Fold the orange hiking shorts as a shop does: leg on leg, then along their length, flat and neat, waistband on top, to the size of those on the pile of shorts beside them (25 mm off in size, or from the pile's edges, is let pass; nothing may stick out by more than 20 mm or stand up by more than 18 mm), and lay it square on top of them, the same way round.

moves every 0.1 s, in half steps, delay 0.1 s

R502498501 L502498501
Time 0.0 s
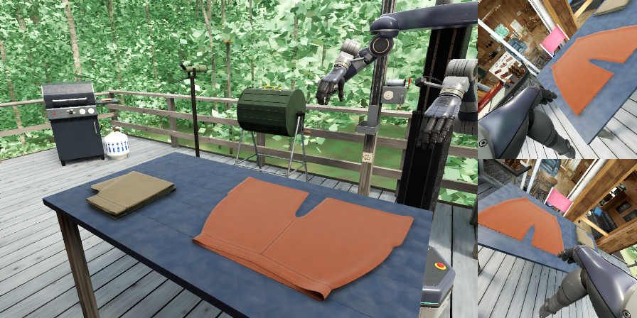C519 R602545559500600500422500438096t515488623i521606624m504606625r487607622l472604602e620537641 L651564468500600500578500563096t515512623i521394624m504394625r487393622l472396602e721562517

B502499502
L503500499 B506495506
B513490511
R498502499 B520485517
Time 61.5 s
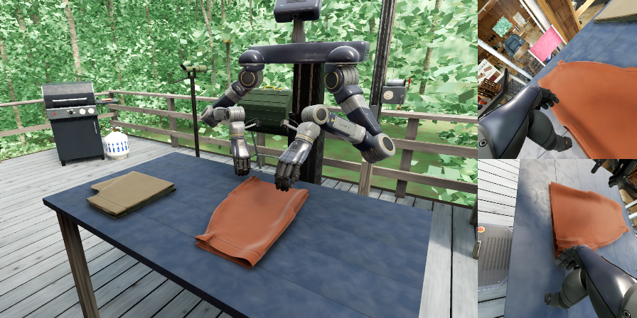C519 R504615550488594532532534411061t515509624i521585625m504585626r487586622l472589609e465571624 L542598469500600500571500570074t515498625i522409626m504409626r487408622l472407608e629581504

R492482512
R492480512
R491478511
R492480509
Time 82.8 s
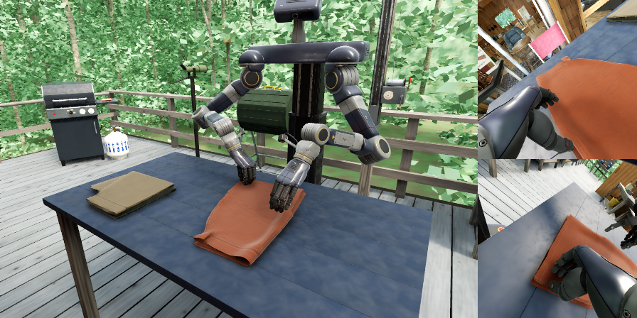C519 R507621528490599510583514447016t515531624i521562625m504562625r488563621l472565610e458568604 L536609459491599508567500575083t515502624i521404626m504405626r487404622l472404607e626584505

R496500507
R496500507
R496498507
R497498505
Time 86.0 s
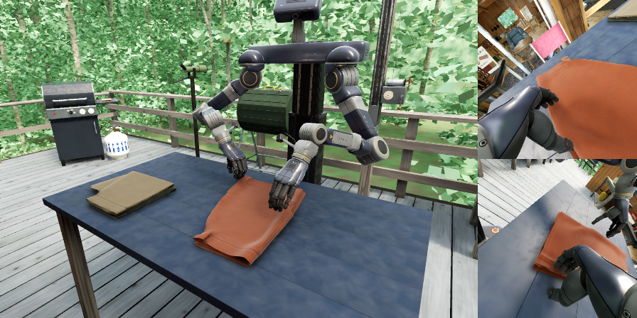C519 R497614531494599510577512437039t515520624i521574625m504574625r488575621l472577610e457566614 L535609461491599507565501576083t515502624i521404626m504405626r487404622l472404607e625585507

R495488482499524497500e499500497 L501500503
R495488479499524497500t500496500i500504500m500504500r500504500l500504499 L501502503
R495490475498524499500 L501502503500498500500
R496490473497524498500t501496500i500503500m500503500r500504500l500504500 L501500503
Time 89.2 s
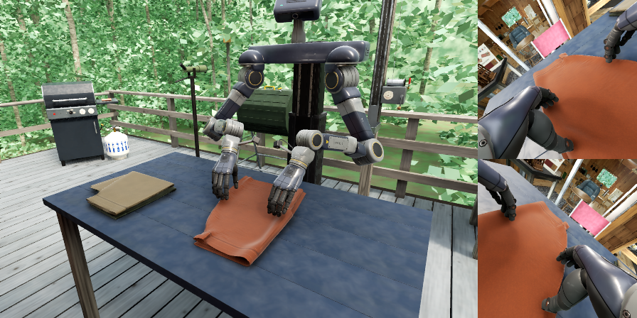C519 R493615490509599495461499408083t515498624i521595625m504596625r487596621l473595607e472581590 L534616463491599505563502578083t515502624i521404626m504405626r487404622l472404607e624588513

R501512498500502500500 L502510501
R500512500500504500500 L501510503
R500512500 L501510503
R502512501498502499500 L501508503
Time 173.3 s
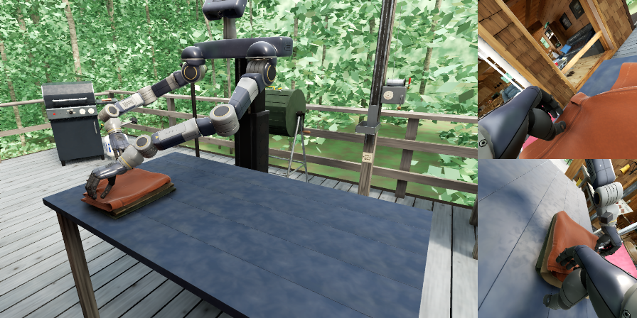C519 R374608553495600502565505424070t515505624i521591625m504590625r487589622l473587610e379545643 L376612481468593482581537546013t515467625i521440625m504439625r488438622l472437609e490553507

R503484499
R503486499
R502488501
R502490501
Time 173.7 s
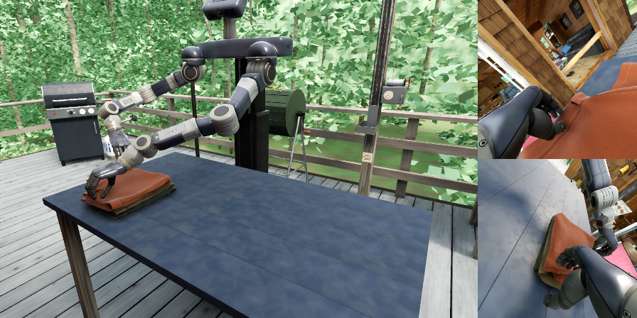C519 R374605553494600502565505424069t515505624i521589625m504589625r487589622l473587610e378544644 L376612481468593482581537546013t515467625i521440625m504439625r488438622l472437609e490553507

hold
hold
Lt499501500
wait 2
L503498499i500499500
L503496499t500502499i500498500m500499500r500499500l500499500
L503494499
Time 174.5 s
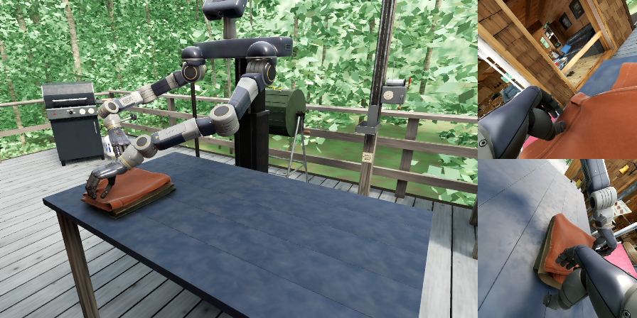C519 R374605554495600502565505424069t515505624i521589625m504589625r487589622l473587610e378543644 L376612481468593482581537546013t515467625i521439625m504439625r488438622l472437609e490553507

L504494501t500503500i500498500m500498500r500498500l500498500
L504492501t500503500
L504488501t500501501
L506482499501500498500
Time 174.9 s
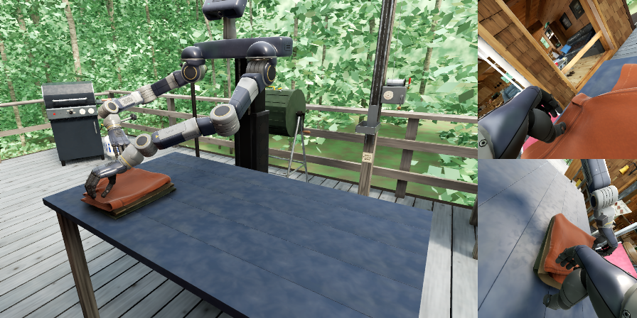C519 R374605553495600502565505424069t515505624i521589625m504589625r487589622l473587610e378543644 L376610481468593482581537546018t515470624i521437625m504437625r488437622l472435609e490552507

L509480497503498495500
L516478494504498493500
L520476492504498493500
L522482488504498493500
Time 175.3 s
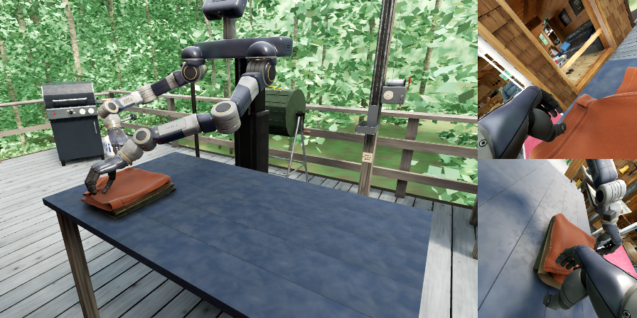C519 R374605553495600502565505424069t515505624i521589625m504589625r487589622l473587610e378543644 L378606480472595484582532548018t515470625i521437625m504437625r488436622l472434609e491549504

L523490487506498492500t500499500i500501500
L528494483507498490500
L536496478505498489500r500501500l500501500e511480483
L541496475506496487500
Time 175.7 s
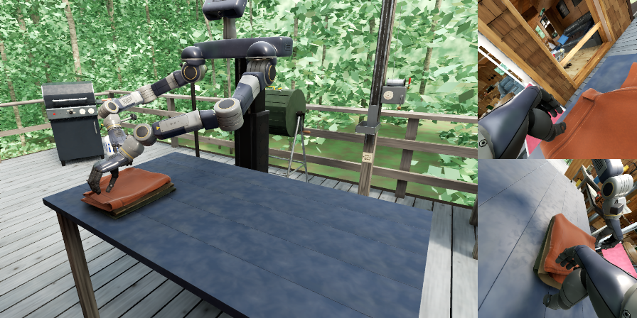C519 R374605553495600502565505424069t515505624i521589625m504589625r487589622l473587610e378543644 L384604476479597488583525550016t515469625i521438625m504437625r488436622l472434609e494546501

L543496471508496488500m500501500
L542498470508496488500
L538498472508496488500t500499500
L533498476508496488500
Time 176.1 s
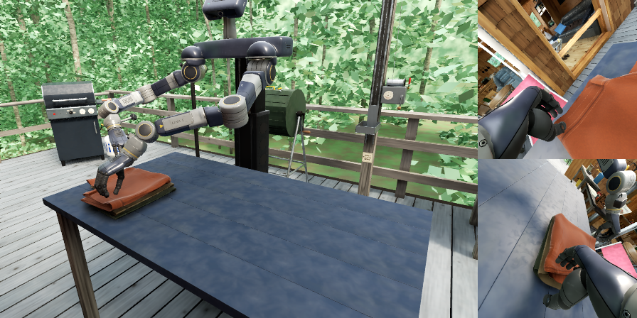C519 R374605553495600502565505424069t515505624i521589625m504589625r487589622l473587610e378543644 L393604470488599492583514554016t515469625i521438625m504438625r488437622l472435609e498543497

L526498483508496488500
L516500491506498492500
L507500497503498495500
L503504499501498496500
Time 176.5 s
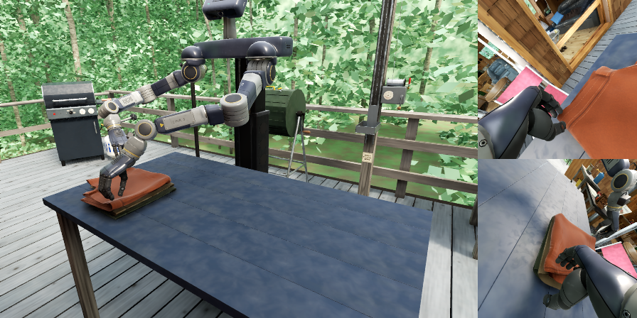C519 R374605553495600502565505424069t515505624i521589625m504589625r487589622l473587610e378543644 L398604467495600498582505556015t515468625i521438625m504438625r488437622l472435609e499541496

L502508501
L501514503
L502516501e495500504
L501514503
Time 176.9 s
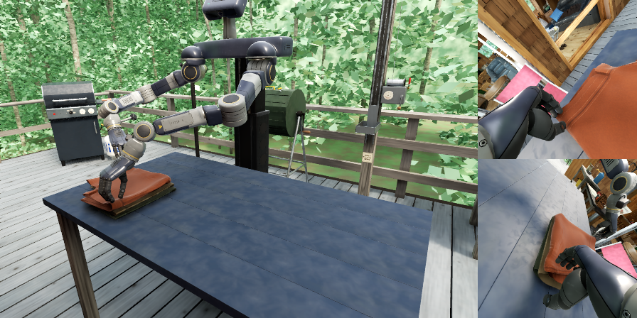C519 R374605553495600502565505424069t515505624i521589625m504589625r487589622l473587610e378543644 L398607467497600498582504557015t515468625i521438625m504438625r488437622l472435609e498542497

L501514503
L501516503
L499514504
L498510506
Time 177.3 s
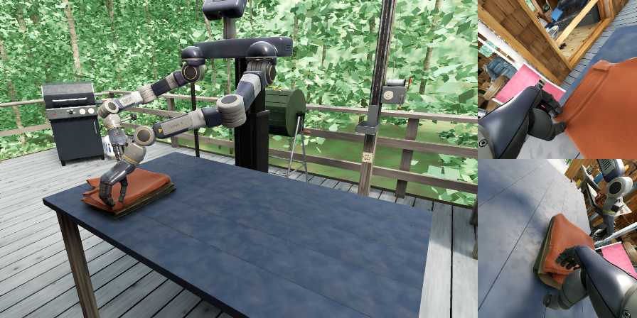C519 R374605553495600502565505424069t515505624i521589625m504589625r487589622l473587610e378543644 L397611468497600498582504557015t515468625i521438625m504438625r488437622l472435609e497542498

L501508503
L502506501
hold
hold
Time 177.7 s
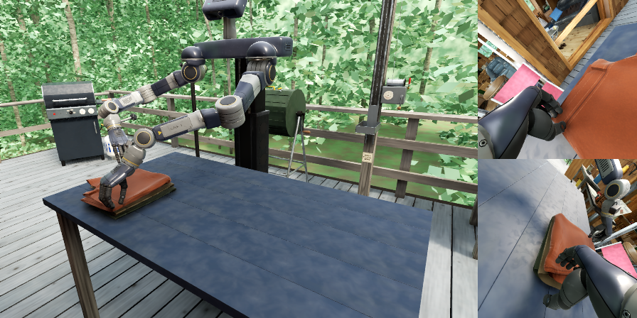C519 R374605553495600502565505424069t515505624i521589625m504589625r487589622l473587610e378543644 L397613468497600498582504557015t515468625i521438625m504438625r488437622l472435609e496544499

hold
L503500502
L503504502
L502506501
L503504499t500501499
L504506501
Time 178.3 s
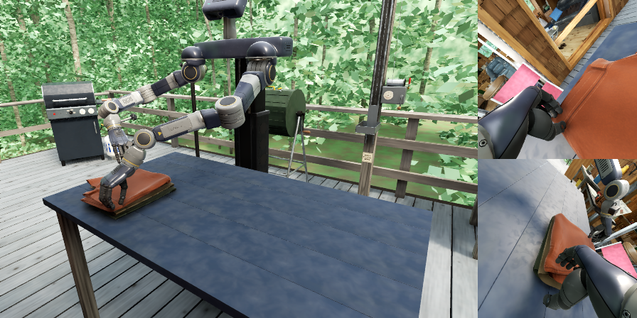C519 R374605553495600502565505424069t515505624i521589625m504589625r487589622l473587610e378543644 L396613468497600498582504557014t515468625i521438625m504438625r488437622l472435609e495544499

hold
L502506501t500501500i500501500
L502508501t500498500m500501500r500506500l500506500
Lt501492498i500504499m500502499
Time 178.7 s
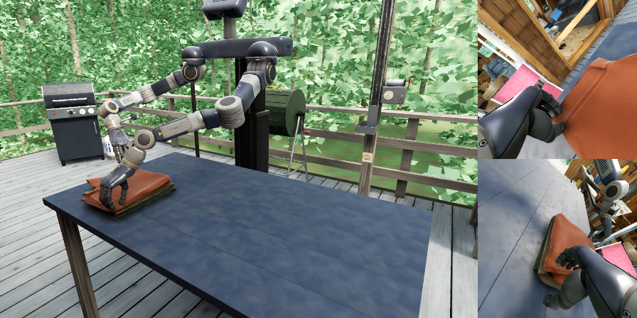C519 R374605554495600502565505424069t515505624i521589625m504589625r487589622l473587610e378543644 L396613468497600497582504557015t515468624i521438625m504438625r488437622l472435609e495544499

L504508501t501487497i500506498m500503499
hold
L503508502t501493498
Lt500498500i500502500r500501500l500501500
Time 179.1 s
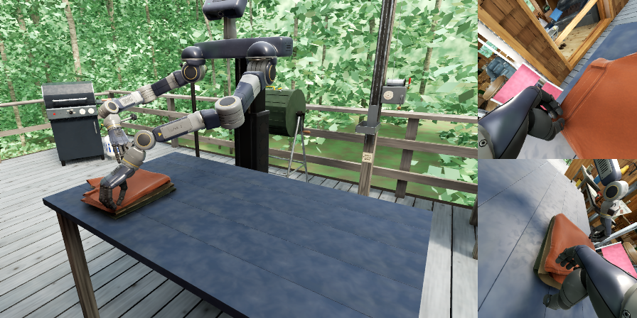C519 R374605553495600502565505424069t515505624i521589625m504589625r487589622l473587610e378543644 L396614468497600497582504557004t516461622i521442624m504440624r488443622l472441609e495544499

Lt500501500i500501500
L503508502t499502501i500500501r500501500
Lt499503501m500501500r500501500l500501500
Lt499503502i500499501r500501500
Lt499503501r500501500l501501500
L506510502m500501501r500501500l501501500
L504502501500500500500t499504501m500500501
L505506503t499505501i500497500m500499500r500497500l500497500
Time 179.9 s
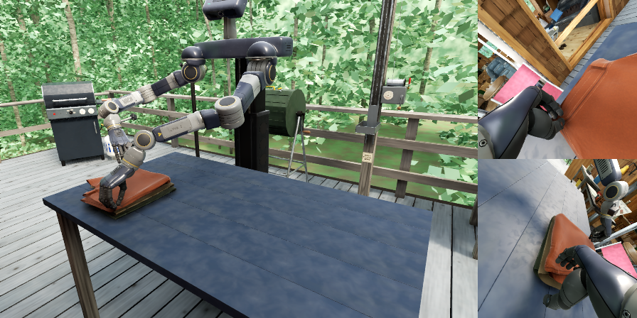C519 R374605554495600502565505424069t515505624i521589625m504589625r487589622l473587610e378543644 L396614468496600497582505557004t516462623i521443625m504441625r488445622l473443609e495544499

Lt500507501i500495501m500496500r500492500l500493500
L506504502501500498500t500507501i500494501m500495500r500491500l500493500
L506500502t500509501i500492501m500494500r500492500l500492500
L503496502t500509502i500492501m500495501
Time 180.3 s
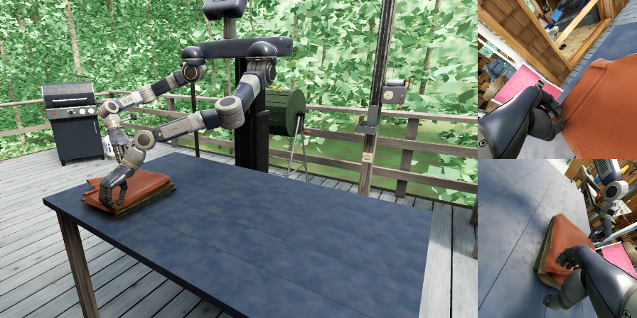C519 R374605553495600502565505424069t515505624i521589625m504589625r487589622l473587610e378543644 L396614468496600497582504557010t515465623i521440625m504439625r488439621l473438609e495544499

L505490503t500509502i501493501r500497500l500496500
L507480504t500508501i501495500
L509472508t500507500i500499500m500499500r500498500l500498500
L509466511t500501500i500501500r500499500
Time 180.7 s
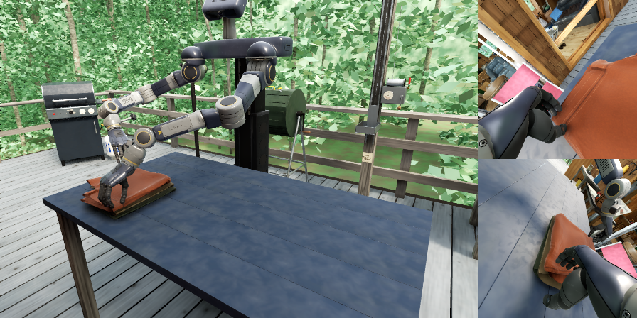C519 R374605553495600502565505424069t515505624i521589625m504589625r487589622l473587610e378543644 L397612468497600498582504557026t515474625i521432626m504434626r488434621l473432609e496544498

L513468513t500499500i500501500m500499500r500498500l500498500
L517476518502498501500t500497500m500499500
L521482526503498499500t500499500i500499500m500498500r500498500l500498500
L529486536503496499500l500498500e522494488
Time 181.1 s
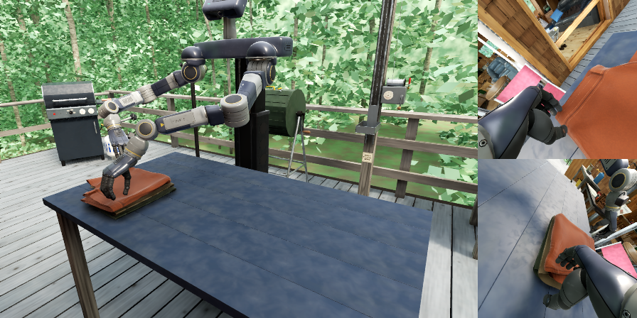C519 R374605553495600502565505424069t515505624i521589625m504589625r487589622l473587610e378543644 L399605471496600498582504557028t515475625i521432626m504433626r488432622l473430609e500542496

L535488548503494499500t500502500i500498500m500497500r500498500l500497500
L541490557502494497500
L545492562502494497500t500503500i500497500m500497500r500497500l500498500
L546494565504494498500r500498500e529508496
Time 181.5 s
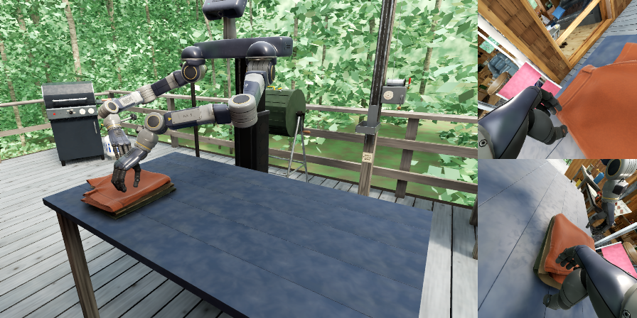C519 R374605553495600502565505424069t515505624i521589625m504589625r487589622l473587610e378543644 L406602481498600499580502561031t515476625i521431626m504430626r488430622l473427609e507542494

L544496563504494498500t500502500i500497500m500498500r500498500l500498500e524508497
L541498557504494498500e519512501
L538500552504494498500t500502500r500498500l500498500e516512501
L534500547503494499500r500499500e512510503
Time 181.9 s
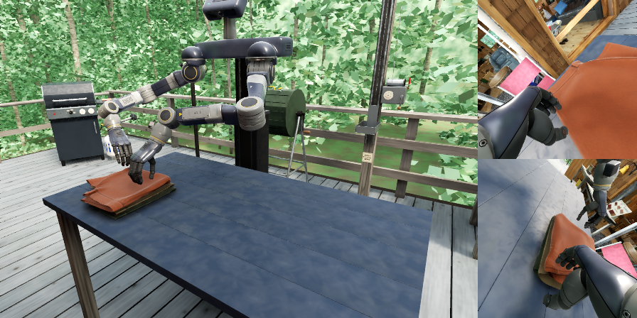C519 R374605553495600502565505424069t515505624i521589625m504589625r487589622l473587610e378543644 L415602495499600501577500564036t515478625i521427626m504428626r488427622l473426609e514545493

L531500543503494499500i500499500m500499500r500499500l500499500e509510504
L530500542503494499500l500499500
L526502539503496499500t500501500m500499500r500499500l500499500
L525504534503496499500
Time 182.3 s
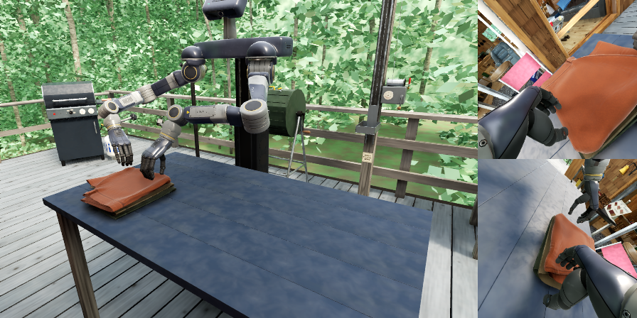C519 R374605553495600502565505424069t515505624i521589625m504589625r487589622l473587610e378543644 L422602505499600503573499568038t515480625i521426626m504427626r488426622l472424609e517547494

L525504531503496499500i500499500m500499500r500499500l500499500
L522504529503496499500
L518504527503496499500t500501500r500499500l500499500e499504502
L518504524501496498500
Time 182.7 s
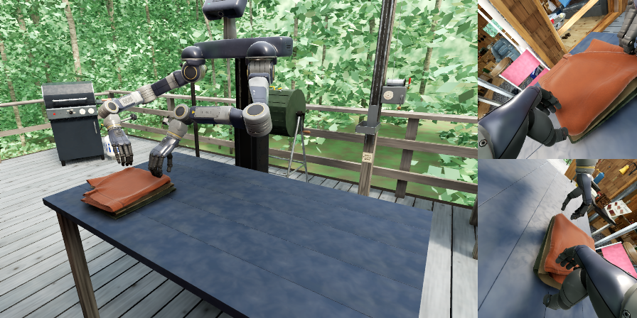C519 R374605553495600502565505424069t515505624i521589625m504589625r487589622l473587610e378543644 L426603512498600505571497570039t515480625i521426626m504426626r487425622l472423609e519551495

L515504520
L512504518503498499500
L509502511502498501500
hold
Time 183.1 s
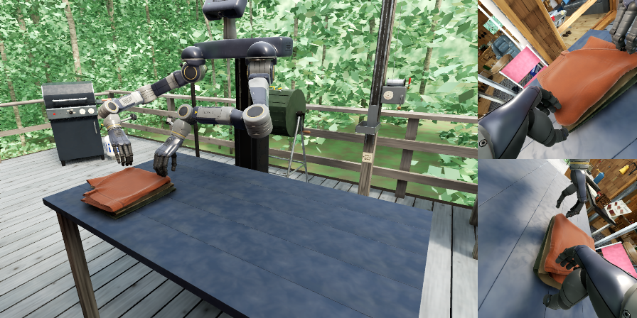C519 R374605553495600502565505424069t515505624i521589625m504589625r487589622l473587610e378543644 L429604517499600507569496572040t515481625i521425626m504426626r487425622l472423609e519552496

L503500502
hold
hold
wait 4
R498498489 L502500501
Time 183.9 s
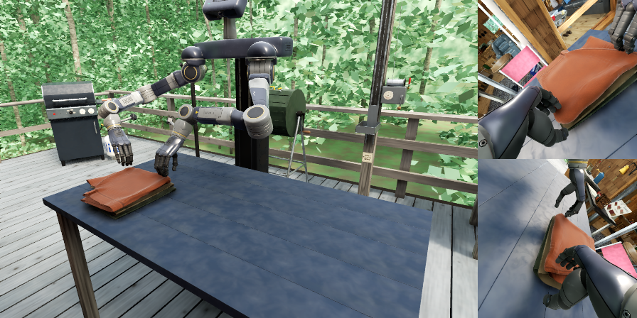C519 R374605553495600502565505424069t515505624i521589625m504589625r487589622l473587610e378543644 L430604518499600507569496572040t515481625i521425626m504426626r487425622l472423609e519552496

R493498474 L503500502
R489500466 L505500503
R486498459500498500500 L505500503
R484498456 L504500505
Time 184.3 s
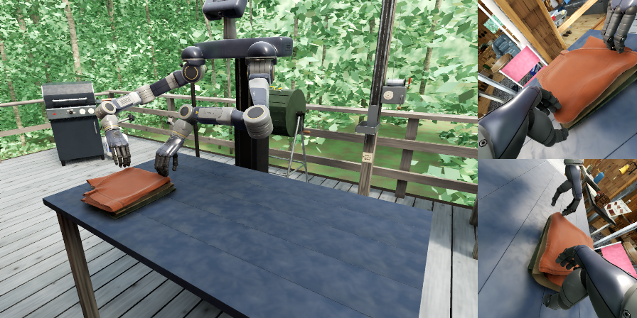C519 R373605549495600502565505424069t515505624i521589625m504589625r487589622l473587610e377543638 L430604518499600507569496572040t515481625i521425626m504426626r487425622l472423609e519553496

R482498454502498501500 L504498505
R484500453e495486436 L504498505
R483498450500498500500 L504500505
R480498451500498500500 L504500505
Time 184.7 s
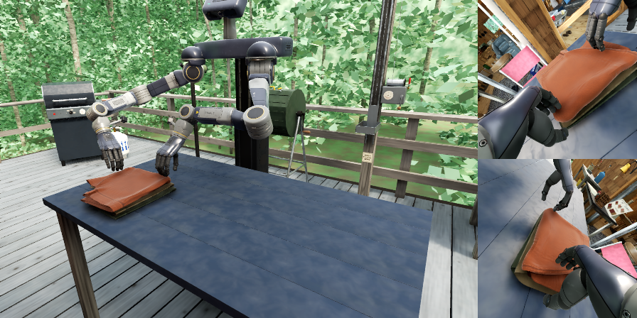C519 R369605538495600503566506425069t515505624i521589625m504589625r487589622l473587610e376542626 L430604519499600507569496572040t515481625i521425626m504426626r487425622l472423609e519553496

R484498453500498500500 L504500505
R486498457500496500500 L504500505
R487498462 L504500505
R490498472500498500500
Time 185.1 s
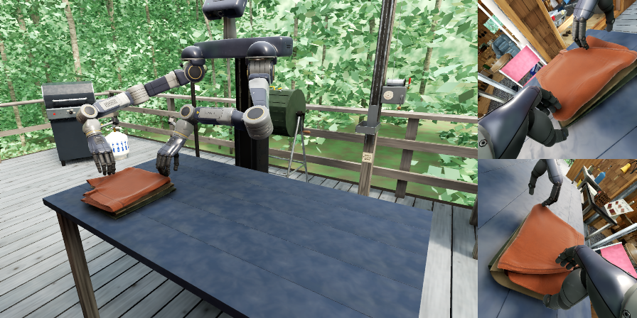C519 R364605527496600503568505427069t515505624i521589625m504589625r487589622l473587610e378540611 L431604520499600507569496572040t515481625i521425626m504426626r487425622l472423609e519553497

R492498480500498500500 L503500502498498499500
R498500489502498501500 L503502502
R502500497502498501500 L502502501500500500500
R502504501 L502504501
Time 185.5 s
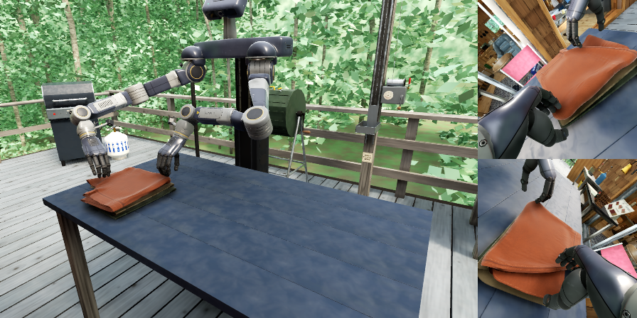C519 R362605522496600504569506428069t515505624i521589625m504589625r487589622l473587610e380539603 L431605520499600506568496573040t515481625i521425626m504426626r487425622l472423609e519553497

R502506501 L502508501
R502510501 L502512501
R502512501 L502512501
R503512502 L502512501
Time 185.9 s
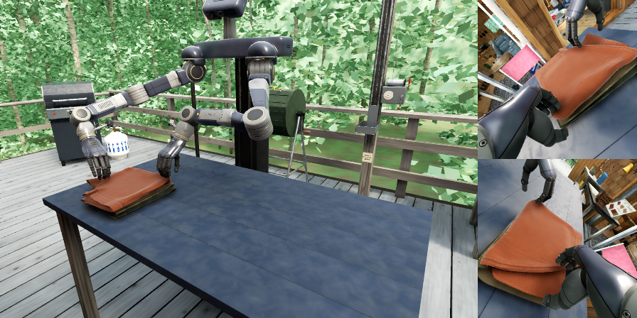C519 R362606522496600504570506428069t515505624i521589625m504589625r487589622l473587610e381539602 L431607520499600506569496573040t515481625i521425626m504426626r487425622l472423609e519554497

R502512504 L502512501
R501510503 L502512501
R502510501 L502510501
R504508501 L502510501m501499500e498500499
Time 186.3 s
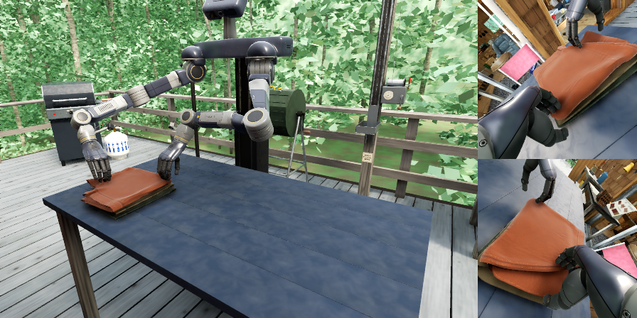C519 R362609522496600504570506428069t515505624i521589625m504589625r487589622l473587610e381540601 L431610520499600506569496573040t515481625i521425626m504426626r487425622l472423609e520555498

R503506502 L502508501i499500500e498500499
R503504502 Le498500499
hold
L503502502m500498500
